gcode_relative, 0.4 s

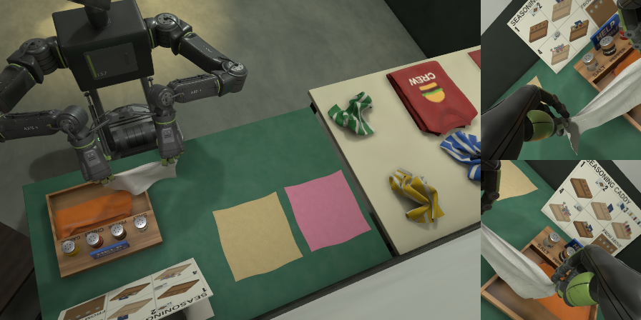R 504 -124 157, -2 -1 -100, 99 12 -2, 0, tips 17 49 121, 24 56 126, 5 38 120, -10 43 56, -22 41 51. L 503 69 156, -1 1 -100, -99 13 1, 0, tips 18 -50 124, 24 -62 126, 5 -41 122, -10 -43 56, -22 -42 51. Base. Camera 1026 -14 1216, -37 26 -89, 38 92 11

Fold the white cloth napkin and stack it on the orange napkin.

T1 G91 G1 X0.1 Y0.2 Z0.0
T2 G91 G1 X0.1 Y0.2 Z-0.1 A0.0 B0.0 C0.0 S0.6
M100 (base) -3.7 -92.0 -0.1
